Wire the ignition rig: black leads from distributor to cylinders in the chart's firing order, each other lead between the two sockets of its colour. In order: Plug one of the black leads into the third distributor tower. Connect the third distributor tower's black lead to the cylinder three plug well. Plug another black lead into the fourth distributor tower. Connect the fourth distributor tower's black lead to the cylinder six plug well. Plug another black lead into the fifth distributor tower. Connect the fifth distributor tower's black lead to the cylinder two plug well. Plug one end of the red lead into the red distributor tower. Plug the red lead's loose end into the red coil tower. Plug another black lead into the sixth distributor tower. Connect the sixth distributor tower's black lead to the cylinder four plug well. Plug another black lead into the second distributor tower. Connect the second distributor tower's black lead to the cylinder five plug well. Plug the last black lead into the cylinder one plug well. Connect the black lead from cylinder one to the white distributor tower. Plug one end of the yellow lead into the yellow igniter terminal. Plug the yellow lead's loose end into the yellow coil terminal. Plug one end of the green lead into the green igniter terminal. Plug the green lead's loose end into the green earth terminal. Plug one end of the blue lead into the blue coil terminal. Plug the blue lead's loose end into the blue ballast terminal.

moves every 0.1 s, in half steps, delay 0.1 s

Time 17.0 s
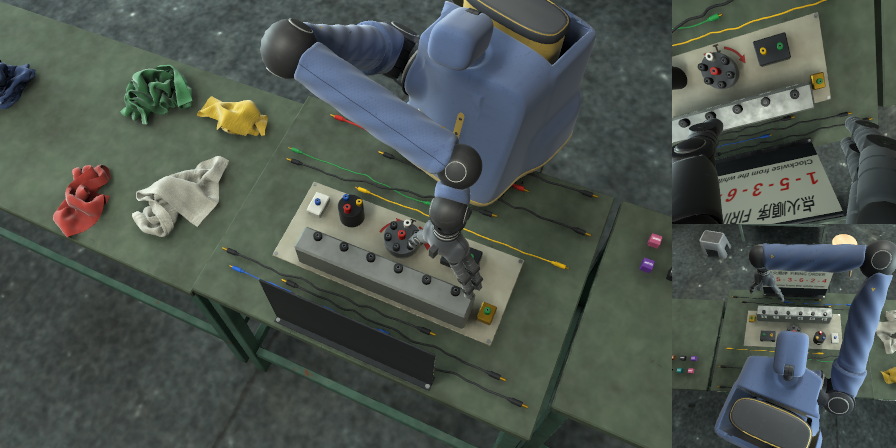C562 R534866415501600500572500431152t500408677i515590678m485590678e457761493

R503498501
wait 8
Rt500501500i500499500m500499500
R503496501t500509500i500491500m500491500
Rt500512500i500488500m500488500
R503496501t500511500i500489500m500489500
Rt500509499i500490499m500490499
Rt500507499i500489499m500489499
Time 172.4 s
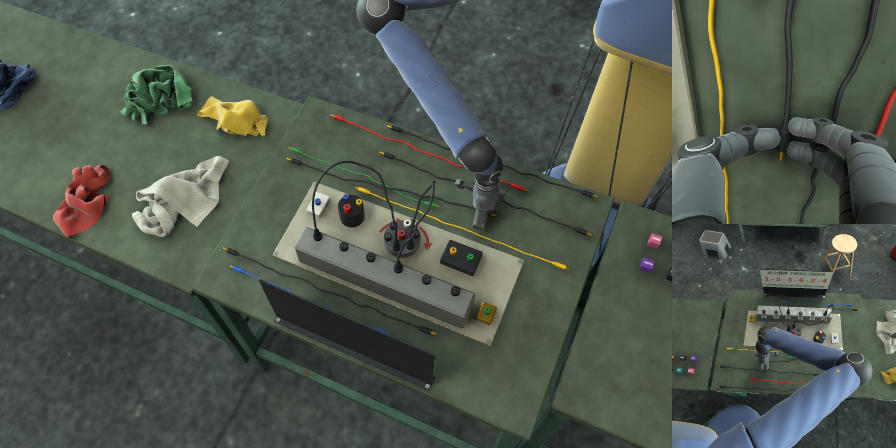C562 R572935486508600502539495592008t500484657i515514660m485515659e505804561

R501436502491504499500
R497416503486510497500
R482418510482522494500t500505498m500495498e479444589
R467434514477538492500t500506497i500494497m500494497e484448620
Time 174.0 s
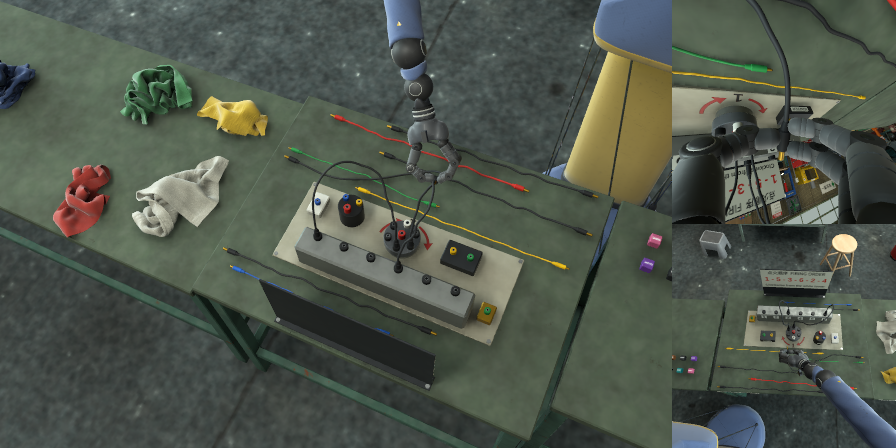C562 R533902495518565426590459486007t500485658i515514660m485514660e512778644

R450492504482544442500
R452494501483542440500
R455494497485540435500
R457494492486538432500
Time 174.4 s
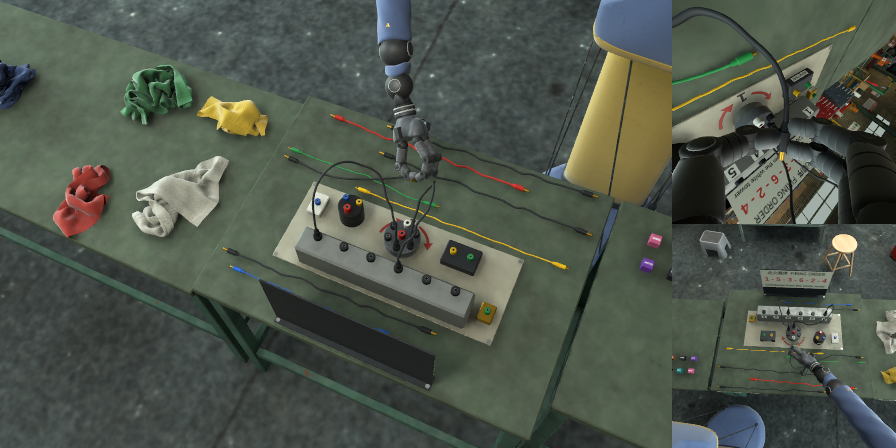C562 R522900494519547414554422469007t500485658i515513660m485514660e512779645

R460494489488534431500
R463496485492532430500
R465496480493528427500e487530464
R468496477494526424500
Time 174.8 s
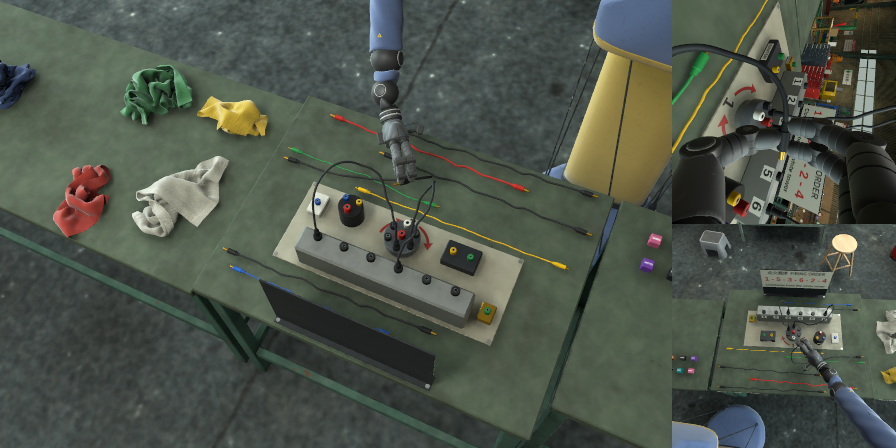C562 R513900491519532407498406467007t500485658i515513660m485514660e510785640

R470496469497526421500
R476500469499522420500
R478498464500520422500
R475502463501518421500
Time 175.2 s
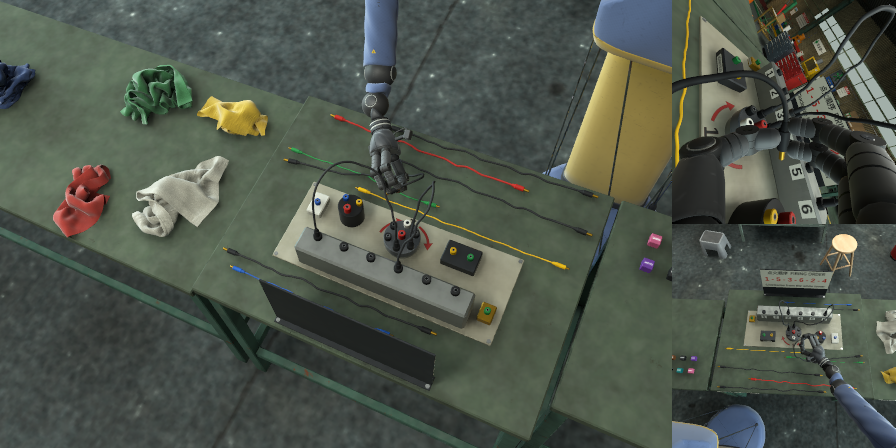C562 R506899484518519404440425473007t500485658i515513660m485514660e509793633

R477502460501516419500
R479506457501514419500
R483510449499510426500e499560446
R492518440499508442500
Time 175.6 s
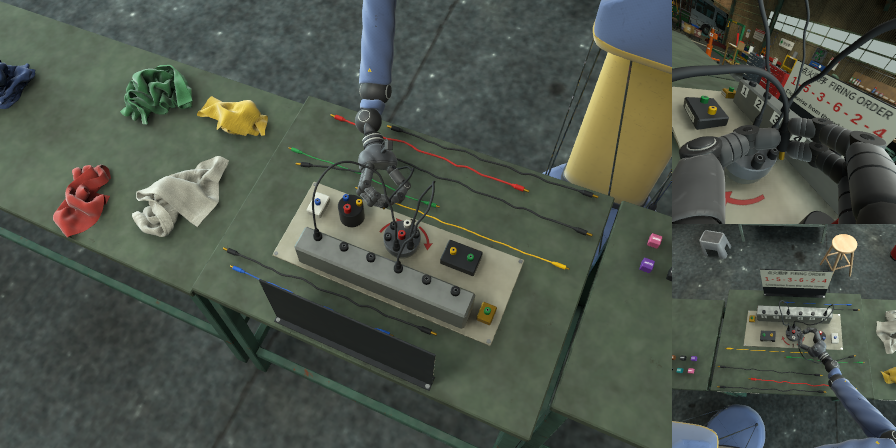C562 R501901473518509402406473480007t500485658i515513660m485514660e508804623

R501524435500506459500
R507524445501504476500
R510518461501502491500
R507506482
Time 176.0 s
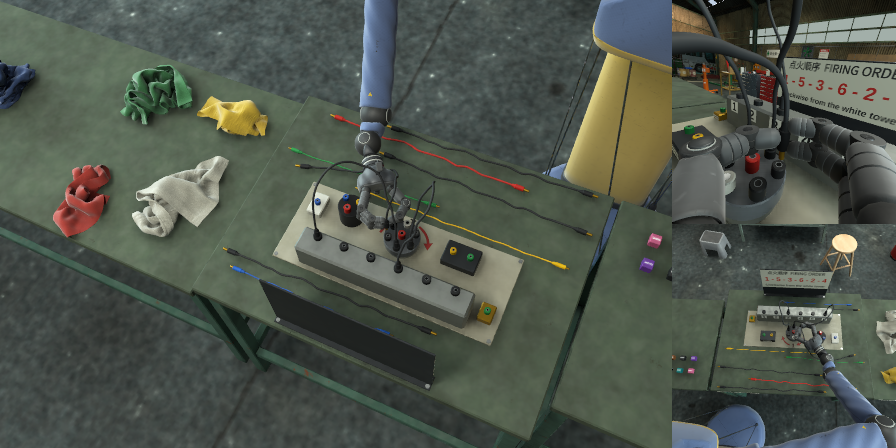C562 R501906461518505402402494482007t500485658i515513660m485514660e509814614

hold
hold
hold
R502498499
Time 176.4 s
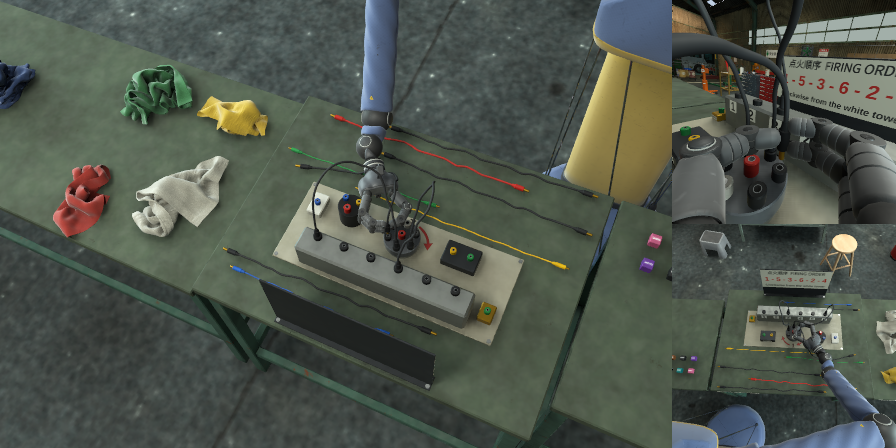C562 R501907461517505402402494482007t500485658i515513660m485514660e509814613

R503500501
R502502504502500499500
R502504506
R502504506502500499500
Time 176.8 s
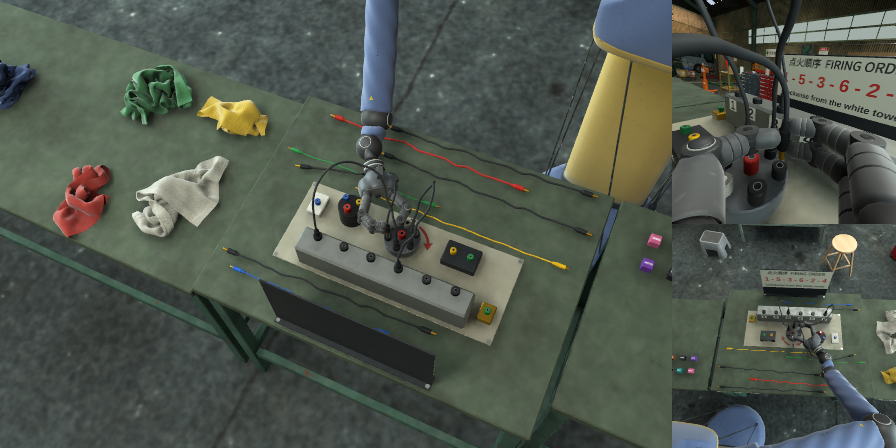C562 R501908461517506402402494482007t500485658i515513660m485514660e509815613

R503506503
R503506503503500501500
R504504500
R504500498
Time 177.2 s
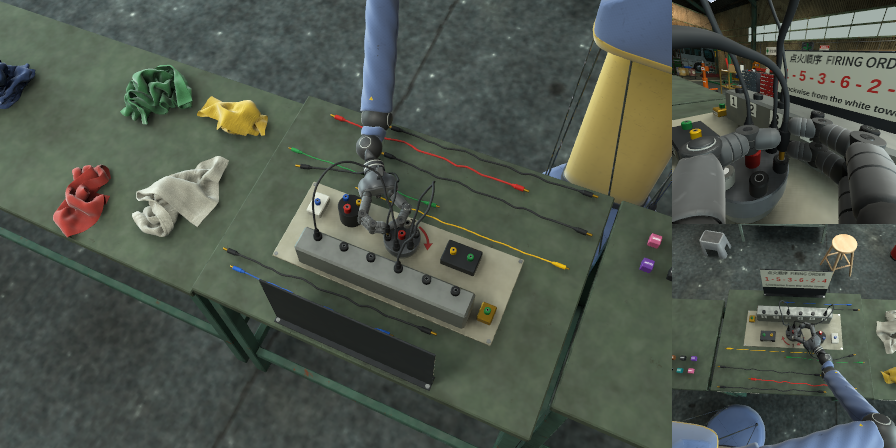C562 R501910462517507402402494482007t500485658i515513660m485514660e509815613

R503500497
R503500497
R505500496
R504500494
